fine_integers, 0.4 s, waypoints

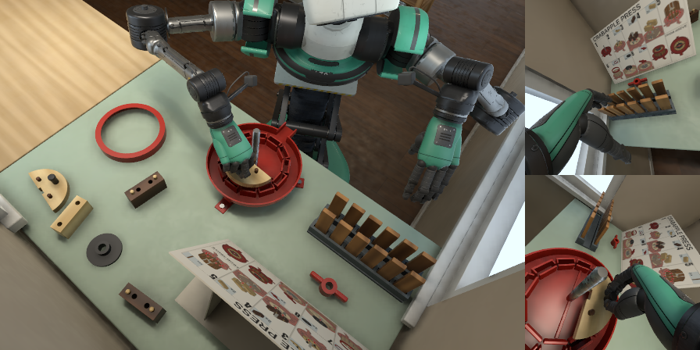R 526 -175 134, 0 -1 -100, 70 71 -1, 7, tips 16 35 124, 24 55 125, 6 58 125, -10 43 55, -22 42 51. L 531 202 240, 0 -1 -100, -100 10 -1, 96, tips 15 12 123, 21 -106 124, 4 -106 125, -13 -107 122, -28 -104 102. Base. Camera 975 -90 895, -50 -3 -87, -16 99 6
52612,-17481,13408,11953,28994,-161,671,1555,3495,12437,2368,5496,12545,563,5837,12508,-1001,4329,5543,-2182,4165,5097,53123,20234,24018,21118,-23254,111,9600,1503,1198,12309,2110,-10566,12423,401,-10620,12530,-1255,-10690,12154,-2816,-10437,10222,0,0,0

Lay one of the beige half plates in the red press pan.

52140,-17356,13074,11764,29190,-13,0,1692,4858,11982,2192,4797,12271,614,5087,12203,-1033,4275,5550,-2141,4162,5096,53111,20261,24039,21117,-23254,114,9600,1503,1198,12309,2110,-10566,12423,401,-10620,12530,-1255,-10690,12154,-2816,-10437,10222,-24,-1,2
